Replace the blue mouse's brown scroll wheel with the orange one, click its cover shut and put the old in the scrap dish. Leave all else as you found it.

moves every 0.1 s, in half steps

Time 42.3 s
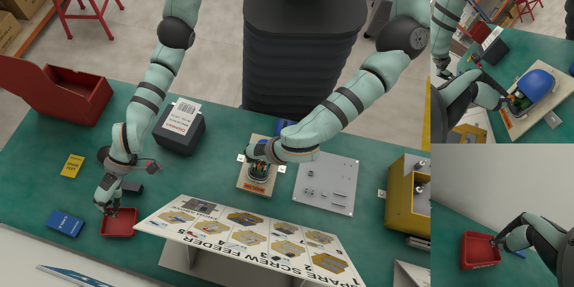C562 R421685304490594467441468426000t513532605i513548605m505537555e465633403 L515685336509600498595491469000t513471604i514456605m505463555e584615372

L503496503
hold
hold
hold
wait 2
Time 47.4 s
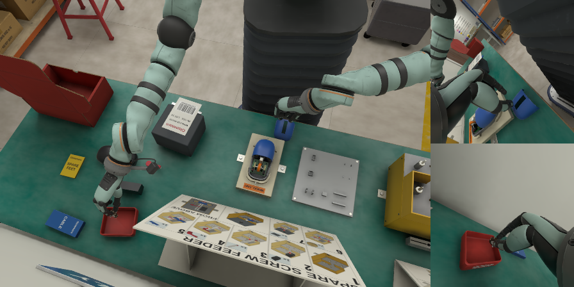C562 R421684304490594467441468426000t513532605i513548605m505537555e464632402 L537686371501600499596499471007t513475604i513447605m505464562e626626381

L506532511502500501500
L502518505
L501504503
hold
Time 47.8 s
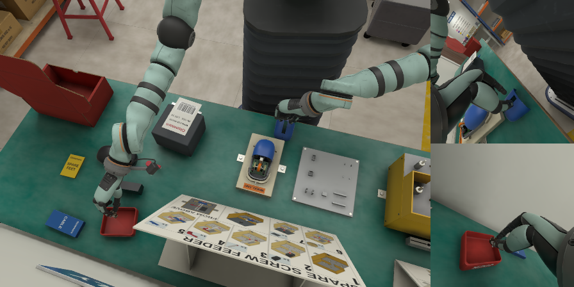C562 R421685304490594467441468426000t513532605i513548605m505537555e464632402 L537691372500600500596500471007t513475604i513447605m505464562e626628383

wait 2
Lt500503501i500495501m500500503
L502498501t500514502i501483502m499495519
Lt500526501i503472501m498476537
Lt500530498i504474498m498456536
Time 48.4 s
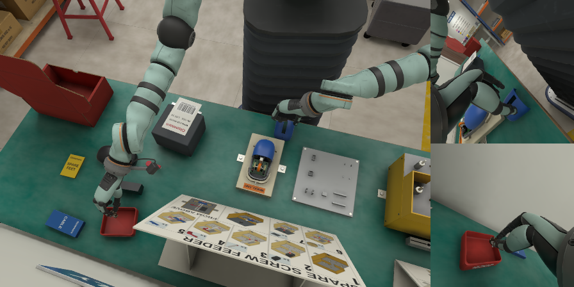C562 R421685304490594467441468426000t513532605i513548605m505537555e464632402 L537691372500600500596500471043t513494606i514424607m503452593e626628383

Lt500522497i504482497m498457521
Lm501469506
Lm501485500
hold
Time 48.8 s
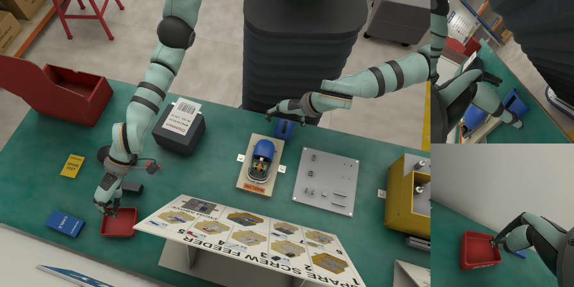C562 R421685304490594467441468426000t513532605i513548605m505537555e464632402 L537691372500600500596500471080t513510603i517412605m504412605e626628383

hold
L502508501t500498501i500503501m500503500
L502520501t500496501i500505501m500505500
L501528503t500496501m500505500
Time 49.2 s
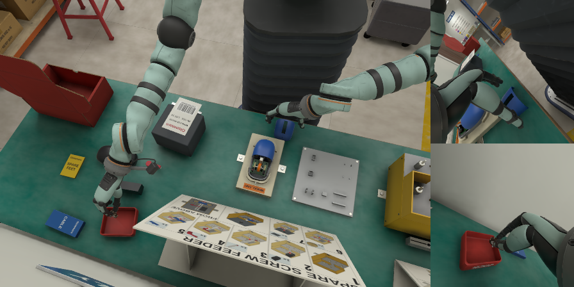C562 R421685304490594467441468426000t513532605i513548605m505537555e464632402 L538694372500600500596500471080t513508604i517416606m504415605e625628384

L501532503500498500500t500495501i500504500m500505500
L501524503i500504499m500505500
L502512501t500497500i500504500m500505500
L502504501t500497500i500505500m500505500
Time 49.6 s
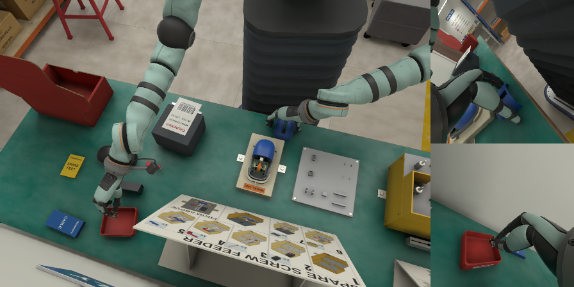C562 R421685304490594467441468426000t513532605i513548605m505537555e464632402 L538699372501600500596500471069t513503605i517421605m504421605e623630385

Li500506500m500505500
Lt500498499m500505500
Lt500497500i500505500m500505500
Lt500496500i500505500m500505500
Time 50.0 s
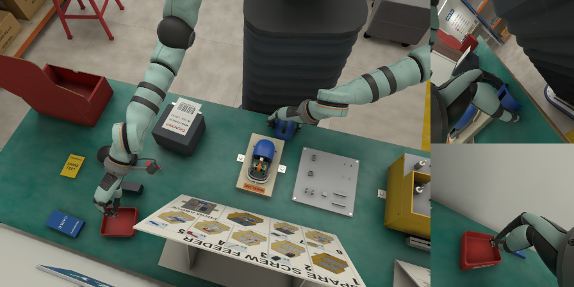C562 R421685304490594467441468426000t513532605i513548605m505537555e464632402 L538699372501600500596500472060t513500605i517428605m504427605e623630386

Lt500495500i500505500m500505500
Li500505500m500505500
Lt500496500i500505500m500505500
Lt500501500i501500500m500505500
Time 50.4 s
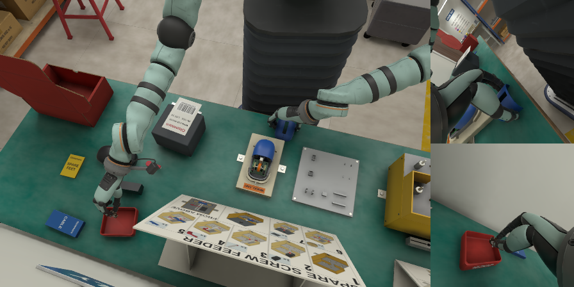C562 R421685304490594467441468426000t513532605i513548605m505537555e464632402 L538699372501600500596500472052t513497605i517432605m504432605e623630386

Lt500496500i500501500m499500500
Lt500491500i500504500
Lt500486500i500507499m500501499
Lt500489500m500503499
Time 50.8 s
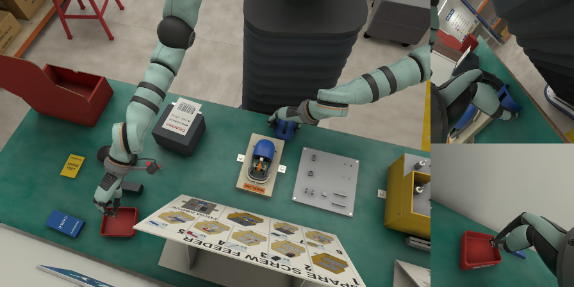C562 R421685304490594467441468426000t513532605i513548605m505537555e464632402 L538699372500600500596500472051t512495605i518432605m503431605e623630386

Lt501488500i500509499m500505499
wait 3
L499498502
hold
hold
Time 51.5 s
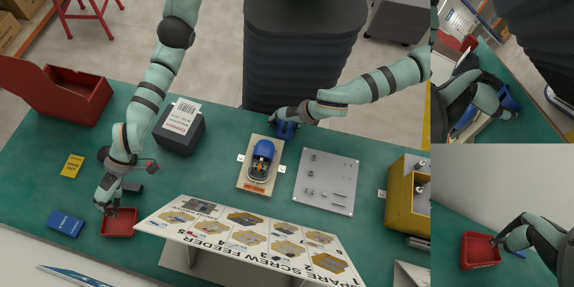C562 R421685304490594467441468426000t513532605i513548605m505537555e464632402 L537699372501600500596500472049t513495605i518433605m503433605e623630386

hold
L502484501
L500464500
L494440489
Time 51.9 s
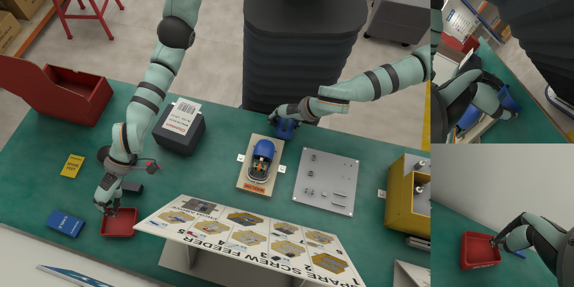C562 R421685304490594467441468426000t513532605i513548605m505537555e464632402 L537694372501600500596500472049t513495605i518433605m503433605e624629384

L485428474
L470438453
L455458431
L448478417500502500500
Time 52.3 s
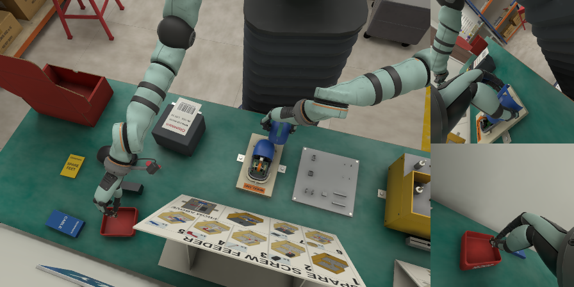C562 R421684304490594467441468426000t513532605i513548605m505537555e465632402 L529683359501600501596500471049t513495605i518433605m503433605e619623376

L445490414
L446494417
L453498426
L469506450
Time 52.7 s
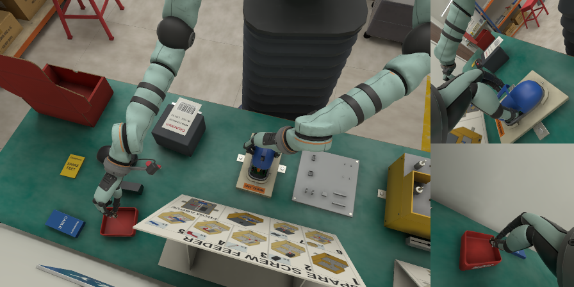C562 R421685304490594467441468426000t513532605i513548605m505537555e465633402 L518683342501600501596500470049t513495605i518433605m503433605e599618371

L486510472
L496506490
hold
hold
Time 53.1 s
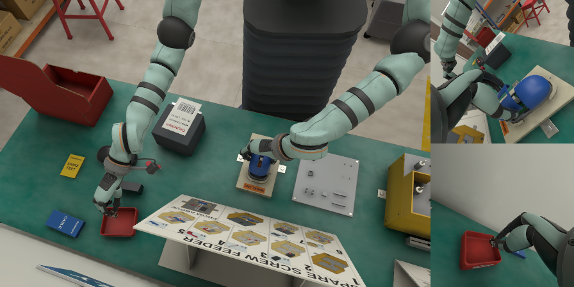C562 R421685304490594467441468426000t513532605i513548605m505537555e465633403 L516684339501600501596500471049t513495605i518433605m503433605e592617371

L504498502
L502500501
L502512501501498498500
L503524503501494498500
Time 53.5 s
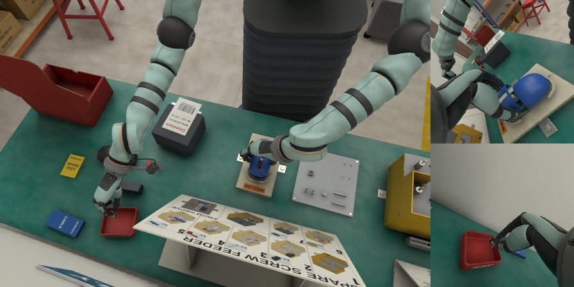C562 R421685304490594467441468426000t513532605i513548605m505537555e465633403 L516687339501600501596499472049t513495605i518433605m503433605e591617371

L503524503
L504520502
L503512503t500488499m501504500
L504506502
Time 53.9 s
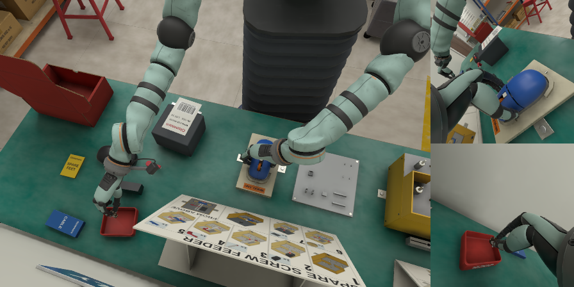C562 R421685304490594467441468426000t513532605i513548605m505537555e465633402 L517691339501600501596499473050t512495605i518433605m504433605e588618373

L502504501
L502502501
L504502502
L504504502
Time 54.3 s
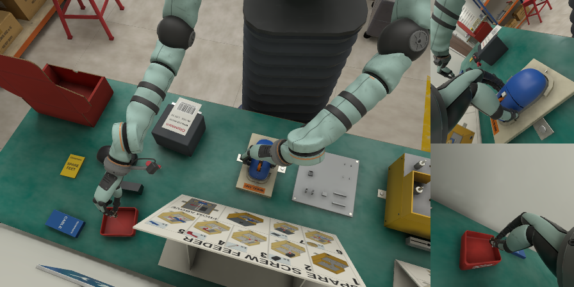C562 R421685304490594467441468426000t513532605i513548605m505537555e465632402 L516692339501600501596499473050t512496604i518433605m504433605e587618374

hold
hold
L504498502501500498500
L504496502
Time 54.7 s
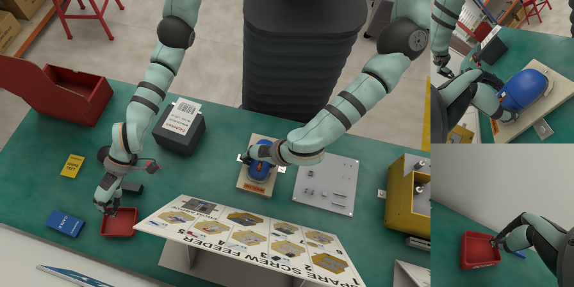C562 R421685304490594467441468426000t513532605i513548605m505537555e465632402 L516692339502600501596499473050t512496604i518433605m504433605e587618374

L504494502
L504492502
hold
hold
